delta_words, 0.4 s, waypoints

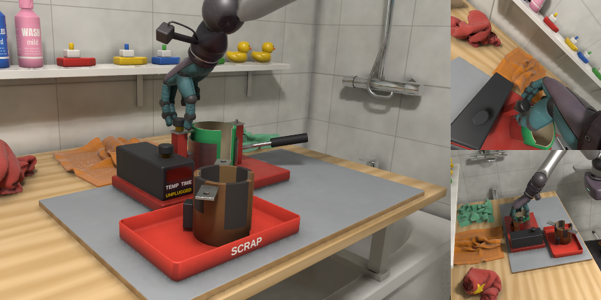R -84 170 828, 1 100 0, -64 1 77, 37, tips 15 21 124, 24 72 125, 7 73 125, -10 41 64, -22 39 57. Camera 324, 1 26 96, 100 -4 0

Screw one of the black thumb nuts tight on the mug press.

R near 1 tipnear 1 ccw 50 close 1t500501500i500500500m500500500r500499502l500500502
